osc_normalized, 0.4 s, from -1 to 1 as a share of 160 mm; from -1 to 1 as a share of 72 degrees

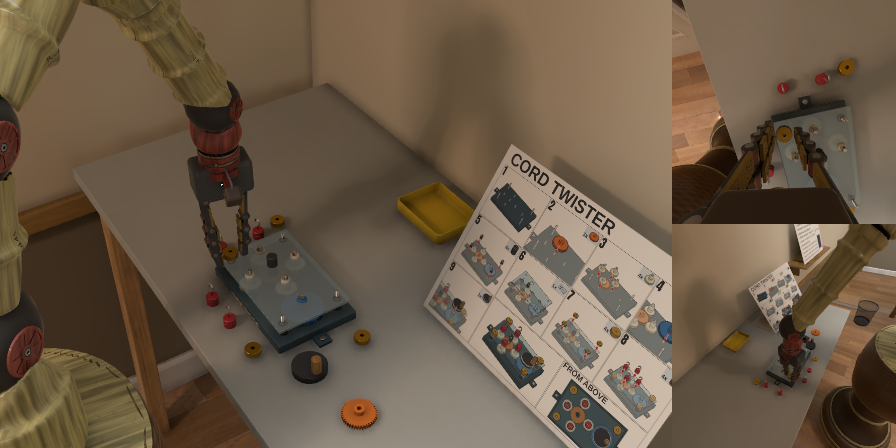R 436 314 70, 1 1 -100, 99 -14 0, 32. Base. Camera 42 -740 1034, 38 67 -64, 87 -50 -1

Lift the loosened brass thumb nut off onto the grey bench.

[-0.002, 0.000, -0.001, 0.001, 0.006, -0.641, 0.51, 0.000, 0.000, 0.000]
